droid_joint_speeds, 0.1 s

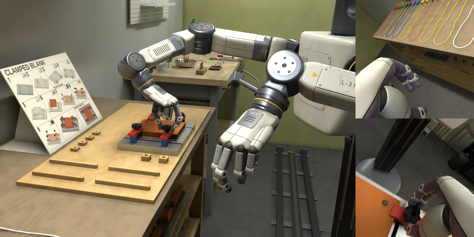R joints 99 29 -113 69 140 -95 -119, 528 -164 90, -4 3 -100, -88 46 5, 25, tips 13 28 124, 23 68 125, 7 68 125, -10 43 56, -22 42 51. L joints 85 81 -76 120 58 -85 71, 504 413 166, 4 0 -100, -85 -53 -4, 32, tips 15 -23 124, 23 -70 126, 6 -70 125, -10 -40 66, -22 -39 59. Torso joints 667. Base. Camera 752 1081 494, -20 -94 -29, -98 20 3

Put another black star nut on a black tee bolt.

[0.10, 0.79, 0.04, 0.94, -0.04, 1.47, 1.74, 0.89, 0.000, 0.000, 0.000, 0.000, 0.000, 0.000, 0.000, 0.000, 0.000, 0.000, 0.000, 0.000, 0.000, 0.000, 0.000, 0.00, 0.01, 0.00, 0.01, 0.00, 0.01, 0.00, 0.67, 0.000, 0.000, 0.000, 0.000, 0.000, 0.000, 0.000, 0.000, 0.000, 0.000, 0.000, 0.000, 0.000, 0.000, 0.000, 0.000, 0.000, 0.000, 0.00]
